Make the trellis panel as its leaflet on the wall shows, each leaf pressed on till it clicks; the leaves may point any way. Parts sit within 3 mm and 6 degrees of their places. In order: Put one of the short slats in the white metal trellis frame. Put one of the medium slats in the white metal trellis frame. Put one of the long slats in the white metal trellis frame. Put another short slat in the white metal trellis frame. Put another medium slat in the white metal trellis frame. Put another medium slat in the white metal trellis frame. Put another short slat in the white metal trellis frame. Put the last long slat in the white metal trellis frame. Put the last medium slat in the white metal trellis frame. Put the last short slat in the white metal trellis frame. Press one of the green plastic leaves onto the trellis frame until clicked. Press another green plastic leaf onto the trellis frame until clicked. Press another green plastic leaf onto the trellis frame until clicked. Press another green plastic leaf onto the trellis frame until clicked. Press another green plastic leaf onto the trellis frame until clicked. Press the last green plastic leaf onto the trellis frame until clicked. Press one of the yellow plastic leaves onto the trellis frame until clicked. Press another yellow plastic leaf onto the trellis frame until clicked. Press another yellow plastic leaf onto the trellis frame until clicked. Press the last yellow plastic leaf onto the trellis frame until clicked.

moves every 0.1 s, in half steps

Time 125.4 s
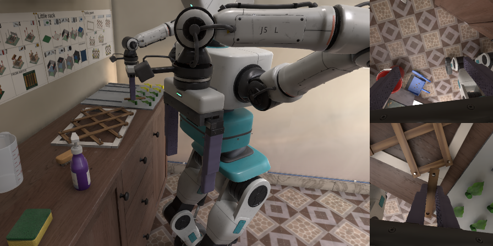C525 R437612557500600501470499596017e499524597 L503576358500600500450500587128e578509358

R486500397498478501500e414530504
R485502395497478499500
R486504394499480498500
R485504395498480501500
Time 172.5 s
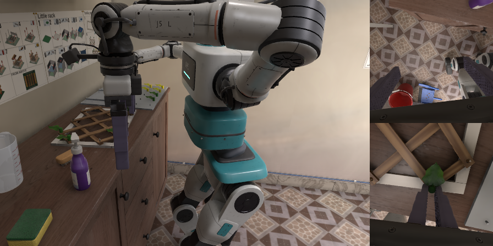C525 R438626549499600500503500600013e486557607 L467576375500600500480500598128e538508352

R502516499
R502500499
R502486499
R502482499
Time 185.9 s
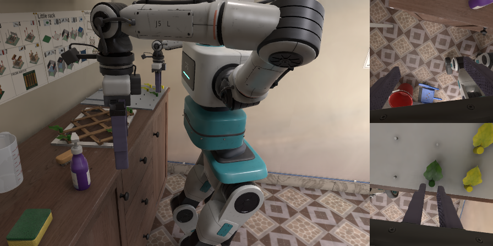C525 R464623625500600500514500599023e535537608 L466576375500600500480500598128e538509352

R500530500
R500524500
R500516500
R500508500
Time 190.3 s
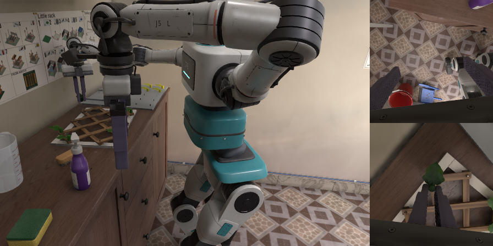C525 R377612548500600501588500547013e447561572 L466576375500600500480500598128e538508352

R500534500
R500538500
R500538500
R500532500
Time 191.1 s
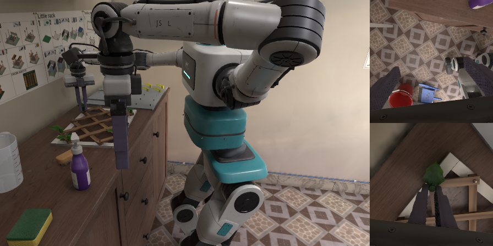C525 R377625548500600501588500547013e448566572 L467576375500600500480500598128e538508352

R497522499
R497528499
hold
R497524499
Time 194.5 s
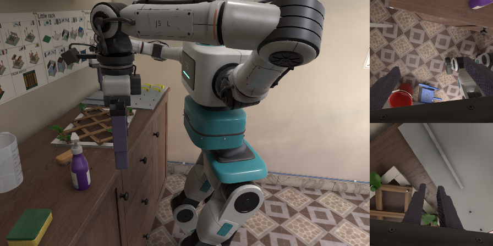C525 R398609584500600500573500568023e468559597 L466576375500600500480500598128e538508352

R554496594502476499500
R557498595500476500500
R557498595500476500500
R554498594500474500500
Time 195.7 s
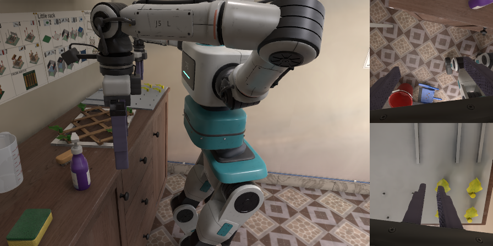C525 R435611645500600499527501596023e502547611 L466576375500600500480500598128e538508352

R554518594502480499500
R550518589501482502500
R547518582501484502500
R538516564502488499500
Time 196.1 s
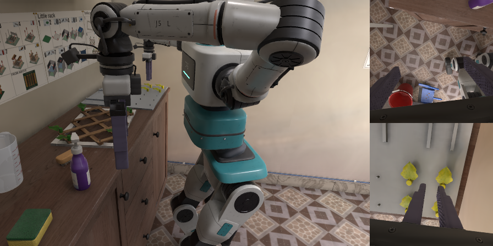C525 R446615664499600499515501599023e501548611 L466576375500600500480500598128e538508352

R525510546502492499500
R511506524
R504502509
hold
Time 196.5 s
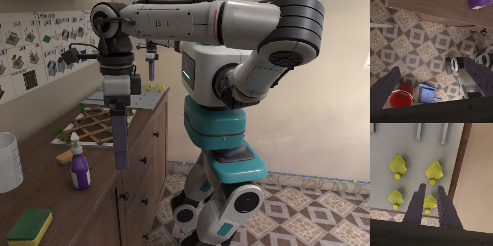C525 R449616668499600499512501599023e497550610 L466576375500600500480500598128e538508352

R500498500502500499500
hold
R500500500
R500504500
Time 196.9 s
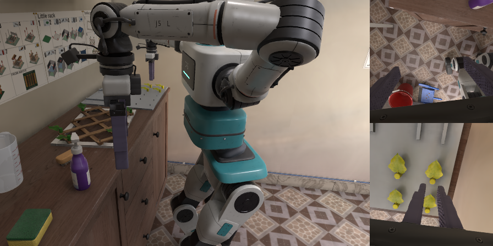C525 R449616668500600500512500599023e498549610 L466576375500600500480500598128e538508352

R501514502
R501524502500502500500
R501534502
R501538502500502500500
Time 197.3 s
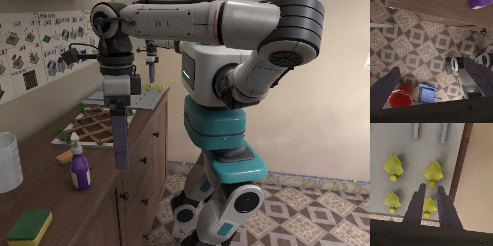C525 R449621668500600500513500599023e497550610 L466576375500600500480500598128e538508352

R500534500
R500528500
R500522500
R498518501
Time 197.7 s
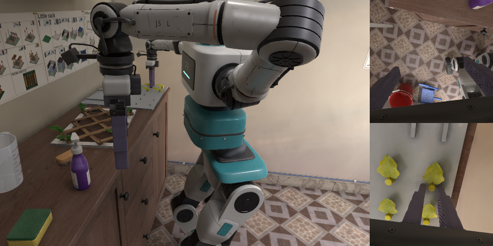C525 R449627668500600500514500599023e496551610 L466576375500600500480500598128e538508352

R500510500
hold
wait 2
R500500500500500500477
hold
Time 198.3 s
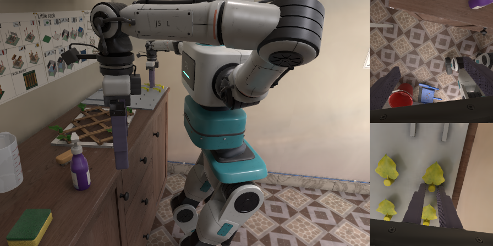C525 R449629668500600500514500599023e496552610 L466576375500600500480500598128e538508352

hold
hold
hold
hold
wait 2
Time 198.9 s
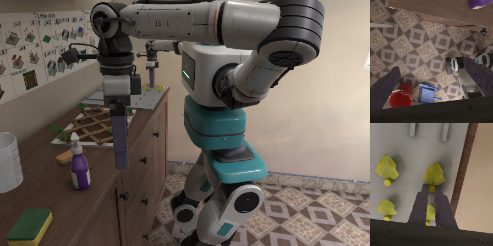C525 R449629668500600500514500599013e496552610 L466576375500600500480500598128e538508352

R500484500
R497464499
R497436495
R493420485500498500500
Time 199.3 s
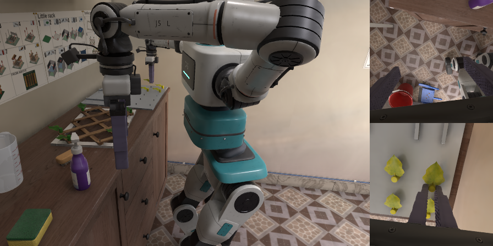C525 R449619668500600500513500599013e497550610 L466576375500600500480500598128e538508352

R480426461500494500500
R465448433499488498500e525494506
R457470416499482498500
R452486410498480501500
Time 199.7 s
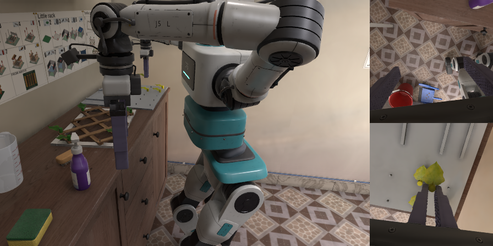C525 R441608653500600501503499600013e503547611 L466576375500600500480500598128e538508352

R451494408498478501500
R450496406497476499500
R450496406497476499500
R450496406498474501500
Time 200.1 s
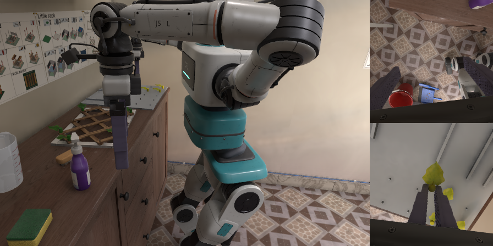C525 R430607633500600501485499599013e502548611 L466576375500600500480500598128e538508352

R451496408498474501500
R451498408498472501500
R451500408500472500500
R451502408500472500500
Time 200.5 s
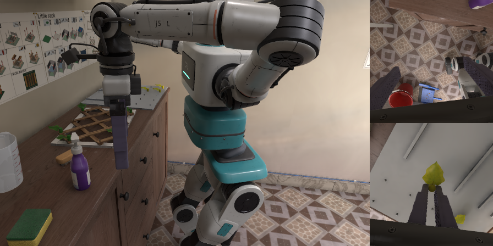C525 R419607613500600501465499594013e494551610 L466576375500600500480500598128e538508352

R451504408497474499500
R449504409498474501500
R451506408500474500500
R451508408500476500500
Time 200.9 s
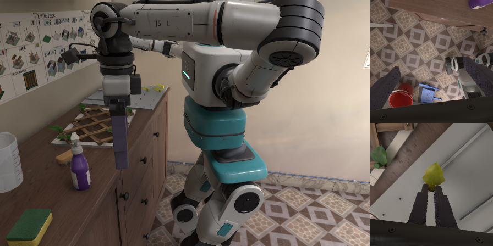C525 R409608596500600500449500586013e482556605 L466576375500600500480500598128e538508352

R451510408500478500500
R452512410498478501500e441512463
R454512413498480501500
R457512421501484502500
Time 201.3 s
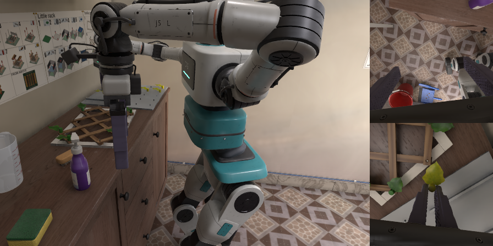C525 R398610576500600500436500577013e469559597 L466576375500600500480500598128e538508352

R468510440501488502500
R477506460
R488502479498498501500
hold
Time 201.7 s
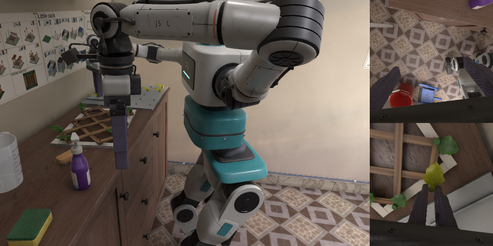C525 R393612566500600500432500573013e462561591 L466576375500600500480500598128e538508352

R499500498500498500500
hold
hold
hold
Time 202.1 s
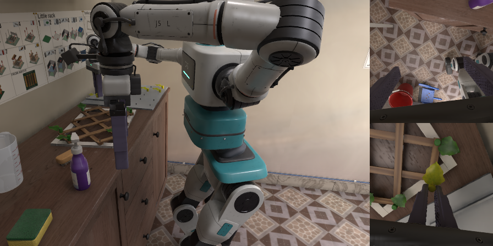C525 R393612566500600500431500572013e462561591 L466576375500600500480500598128e538508352

R500512500
R500526500
R500536500
R501538502
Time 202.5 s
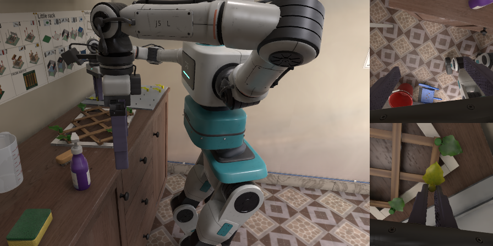C525 R393616566500600500431500572013e462562591 L466576375500600500480500598128e538508352

R500536500
R500532500
R500528500
R500524500
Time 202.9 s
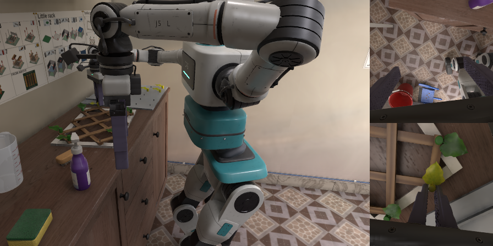C525 R393624566500600500431500572013e463564592 L466576375500600500480500598128e538508352

R500520500
R500518500
R500524500
R500528500
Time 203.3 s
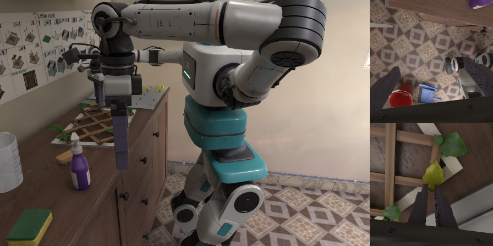C525 R393625566499600500431499573013e464565592 L467576375500600500480500598128e538508352

hold
R501522502
R501504502
R501490502
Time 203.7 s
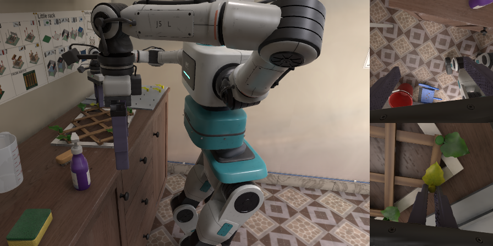C525 R393626566499600500431500572013e464565592 L467576375500600500480500598128e538508352

R501486502
hold
hold
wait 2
R500494500
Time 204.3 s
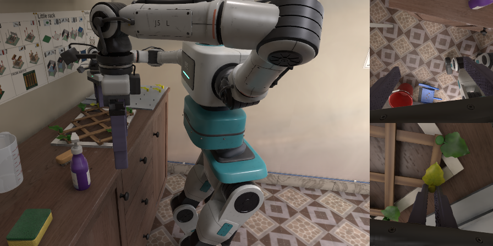C525 R393626566500600500431500572013e463565592 L466576375500600500480500598128e538508352

R500500500501500502510
hold
R500502500500500500500
hold
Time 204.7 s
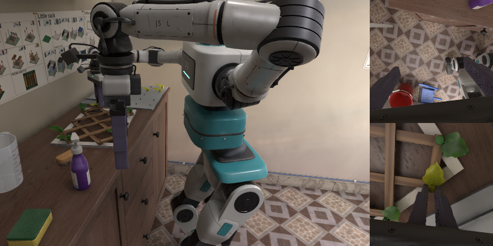C525 R393626566500600500431500572022e464565592 L466576375500600500480500598128e538508352

hold
R500500500
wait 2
R500482500
R501462502
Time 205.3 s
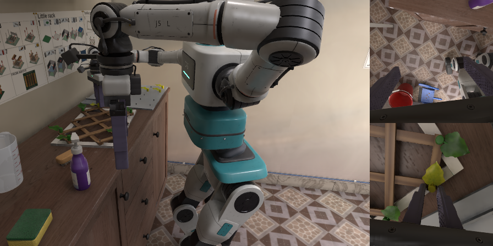C525 R393624566500600500431500572023e463565592 L466576375500600500480500598128e538508352

R511440515500502500500
R523430531500506500500
R541444556500510500500
R556468573499514498500
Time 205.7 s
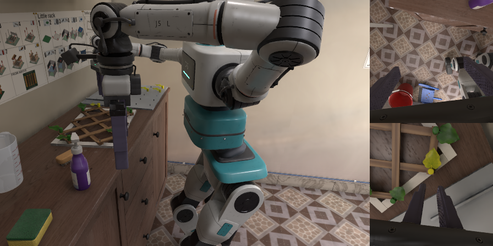C525 R398611573499600500434499575023e468560596 L466576375500600500480500598128e538508352

R563486585499520498500
R564492587500522500500
R564494587500522500500
R563496585499522498500
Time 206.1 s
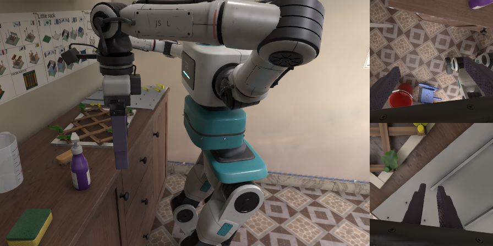C525 R412609591499600500447499584023e485555607 L466576375500600500480500598128e538508352

R563496585499524498500
R566496586499526498500
R566498586500526500500
R564500587502526499500e564472510
